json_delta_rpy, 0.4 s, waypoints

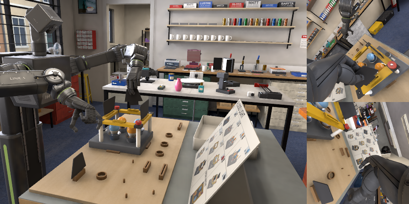R 474 -314 181, 24 -34 -91, 94 32 13, 41, tips 12 3 98, 12 76 99, 5 36 62, -8 34 56, -18 32 50. L 509 47 239, 7 6 -100, 1 100 6, 0, tips 14 -32 105, 20 -44 105, 6 -42 105, -9 -36 47, -18 -35 42. Base. Camera 860 -964 476, -23 94 -26, 97 25 3

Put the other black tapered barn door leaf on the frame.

{"right": {"position": {"x": -16.8, "y": -15.9, "z": -26.1}, "rotation": {"roll": 14.0, "pitch": 8.4, "yaw": -10.7}, "thumb": {"thumb_x": -0.1, "thumb_y": -0.1, "thumb_z": 0.0}, "middle": {"middle_x": 0.0, "middle_y": 0.1, "middle_z": -0.1}, "ring": {"ring_x": -0.1, "ring_y": 0.4, "ring_z": -0.6}, "little": {"little_x": 0.4, "little_y": 0.0, "little_z": -0.9}}, "left": {"position": {"x": -1.1, "y": 2.3, "z": -7.2}, "rotation": {"roll": 0.6, "pitch": 0.0, "yaw": -1.0}, "thumb": {"thumb_x": 0.9, "thumb_y": -12.4, "thumb_z": -5.2}, "index": {"index_x": -0.9, "index_y": 6.3, "index_z": -2.4}, "middle": {"middle_x": -1.3, "middle_y": 7.8, "middle_z": -3.8}, "ring": {"ring_x": -0.2, "ring_y": -0.2, "ring_z": 0.0}, "little": {"little_x": 0.5, "little_y": 0.5, "little_z": 0.3}}, "base": {"forward": 0.0, "left": -0.1, "turn_left": 0.0}}
